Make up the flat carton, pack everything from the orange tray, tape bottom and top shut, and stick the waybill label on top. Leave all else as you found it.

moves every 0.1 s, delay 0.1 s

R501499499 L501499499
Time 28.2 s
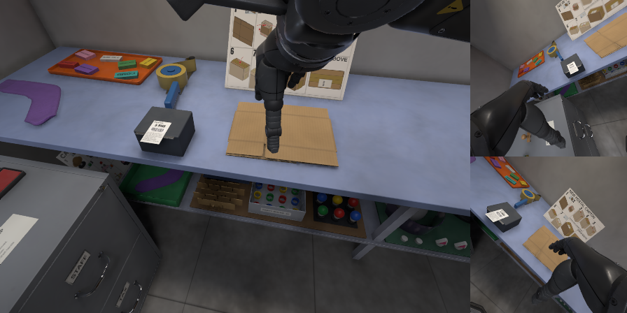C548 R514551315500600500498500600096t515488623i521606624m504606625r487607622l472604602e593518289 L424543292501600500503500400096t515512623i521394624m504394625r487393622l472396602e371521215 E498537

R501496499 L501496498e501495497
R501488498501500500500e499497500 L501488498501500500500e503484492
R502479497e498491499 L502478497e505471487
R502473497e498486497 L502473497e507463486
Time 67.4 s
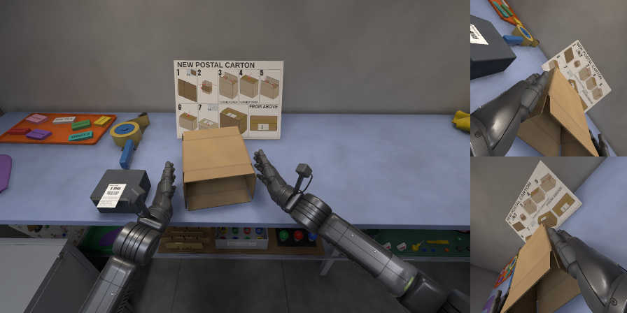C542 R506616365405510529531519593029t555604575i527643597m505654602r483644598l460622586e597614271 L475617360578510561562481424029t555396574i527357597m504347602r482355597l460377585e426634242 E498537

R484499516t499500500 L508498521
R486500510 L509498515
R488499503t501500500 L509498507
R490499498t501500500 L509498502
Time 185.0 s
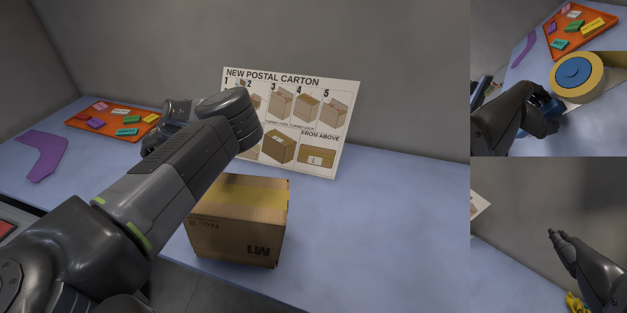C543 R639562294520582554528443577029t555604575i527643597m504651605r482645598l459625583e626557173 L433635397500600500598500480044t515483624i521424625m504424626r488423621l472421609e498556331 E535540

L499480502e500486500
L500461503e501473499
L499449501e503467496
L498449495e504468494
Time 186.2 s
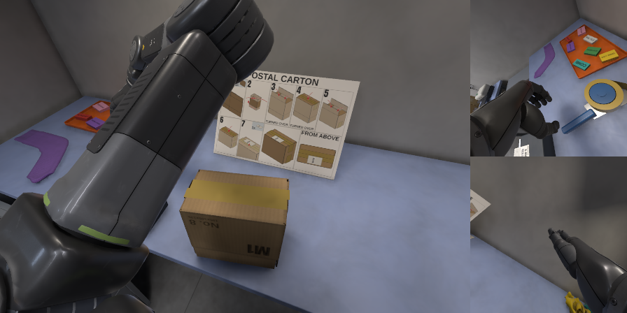C543 R639562294520582554528443577029t555604575i527643597m504651605r482645598l459625583e626557173 L429592388500600500598500480044t515483624i521424625m504424626r488423621l472421609e497519322 E535540

hold
hold
hold
L500499499
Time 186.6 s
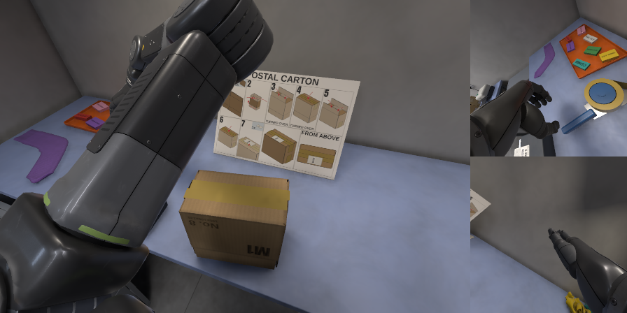C543 R639562294520582554528443577029t555604575i527643597m504652605r482645598l459625583e626557173 L429592387500600500598500480044t515483624i521424625m504424626r488423621l472421609e497519322 E535540

L500499498
L501499496498499499500
L502499494497498499500e504505500
L503499492497497498500e506507500
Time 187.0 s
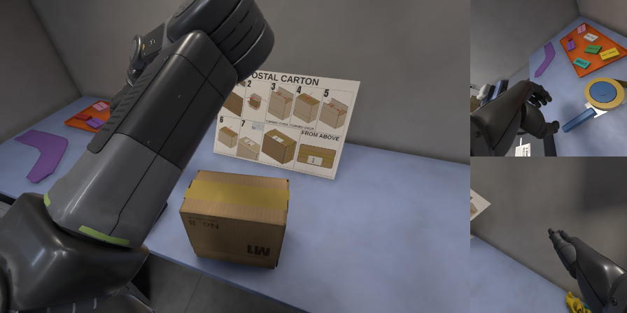C543 R639562294520582554528443577029t555604575i527643597m504652605r482645598l459625583e626557173 L430592386501600498598499481044t515483624i521424625m504424626r488423621l472421609e498519321 E535540

L506500490496497497500e508508499
L508499488495497497500e508506498
L510499486494497496500e509508498
L513498485494497495500e510510498
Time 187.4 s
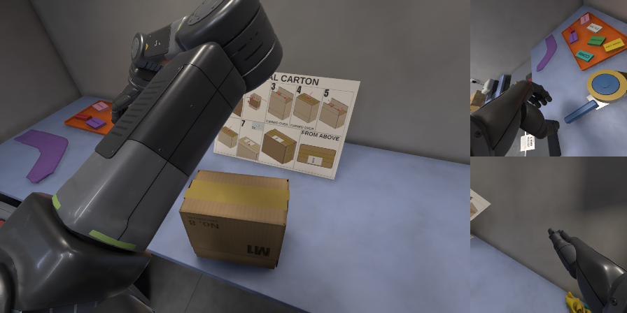C543 R639562294520582554528443577029t555604575i527643597m504652605r482645598l459625583e626557173 L434592381506599490599493487044t515483624i521424625m504424626r488423621l472421609e501522321 E535540

L516498485494497493500e512512497
L521498485493497492500e513511495
L525497484493498491500e513513496
L530497484493499489500e515515494
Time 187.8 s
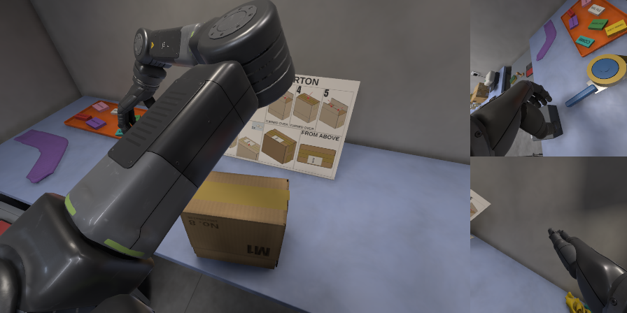C543 R639562294520582554528443577029t555604575i527643597m504652605r482645598l459625583e626557173 L444591374517597482598481491044t515483624i521424625m504424626r488423621l472421609e506527319 E535540

Re500497499 L534496485493500487500e515516494
L540496485493502486500e515516493
L545493486494504484500e516517492
L550493486494506482500e516519490
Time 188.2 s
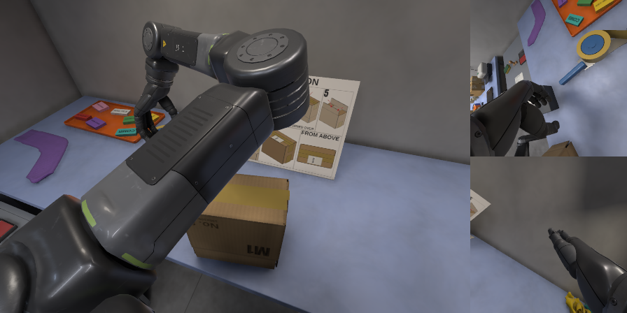C543 R639562294520582554528443577029t555604575i527643597m504652604r482645598l459625583e626556173 L462589368535589473592461491044t515483624i521424625m504424626r488423621l472421609e513534316 E535540

L555492486495507480500e516522490
L556490489498509479500e514525492
L546491498504507481500e510529496
L523496513512502486500e503533503
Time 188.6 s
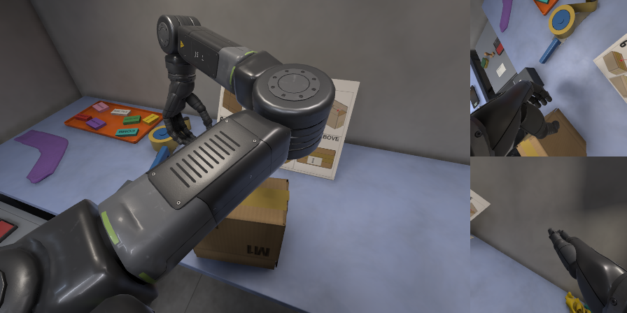C543 R639562294520582554528443577029t555604575i527643597m504652604r482645598l459625583e626556173 L482586364552579467579441483044t515483624i521424625m504424626r488423621l472421609e519544312 E535540

L496497531521495493500e494534511
L472495545529489499500e487536516
L456488552534485504500e482538519
L450478553537484507500e478540519
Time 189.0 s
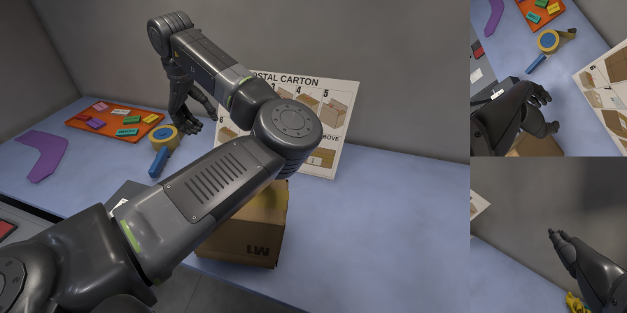C543 R639562294520582554528443577029t555604575i527643597m504652604r482645598l459625583e626556173 L476584381557582503579447470044t515483624i521424625m504424626r488423621l472421609e515558317 E535540

L451466551540485508500e476541517
L458454546542489508500e473542514
L468444539543493509500e471543512
L481436532543497509500e470544508
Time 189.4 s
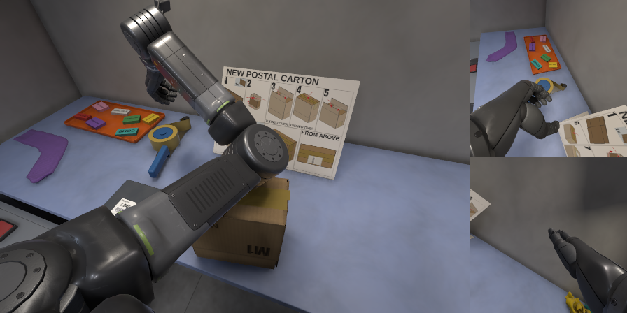C543 R639562294520582554528443577029t555604575i527643597m504652604r482645598l459625583e626556173 L460566402544572554588475461044t515483624i521424625m504424626r488423621l472421609e504575324 E535540

L498433523542502509500e468543506
R498499502m500502498 L500499503501500499500
hold
Rm500502497
